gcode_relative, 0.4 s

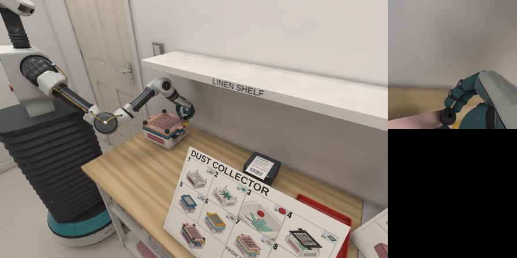R 539 -508 117, -1 0 -100, 89 -45 -1, 26, tips 15 28 124, 24 68 125, 6 69 125, -9 40 60, -21 40 54. Base. Camera -52 -1222 647, 56 61 -55, 73 -68 -1

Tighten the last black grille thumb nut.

G91 G1 X0.3 Y-1.2 Z0.2 A0.2 B-0.2 C40.1 S19.1
M100 (thumb) -0.2 3.3 -0.1
M100 (index) 0.0 -5.3 0.0
M100 (middle) 0.0 -3.7 0.2
M100 (ring) 0.1 0.9 5.8
M100 (little) -0.3 -1.0 5.2
